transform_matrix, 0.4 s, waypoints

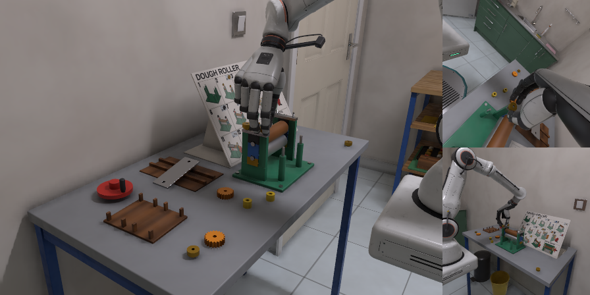R 513 36 171, 3 0 -100, -17 99 -1, 27, tips 21 42 177, 34 91 178, 9 91 178, -14 57 94, -30 55 85. Base. Camera 51 881 496, 54 -76 -38, -81 -58 1
matrix: -0.985 -0.167 0.032 0.513 -0.168 0.986 -0.002 0.036 -0.031 -0.007 -0.999 0.171; gripper: 0.027; thumb: 0.021 0.042 0.177; index: 0.034 0.091 0.178; middle: 0.009 0.091 0.178; ring: -0.014 0.057 0.094; little: -0.030 0.055 0.085
base: 0.000 0.000 0.000

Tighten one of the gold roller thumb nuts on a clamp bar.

matrix: -0.892 -0.451 0.009 0.512 -0.451 0.892 0.002 0.035 -0.009 -0.002 -1.000 0.169; gripper: 0.018; thumb: 0.021 0.045 0.177; index: 0.034 0.084 0.178; middle: 0.009 0.084 0.178; little: -0.029 0.055 0.085
base: 0.000 0.000 -0.001
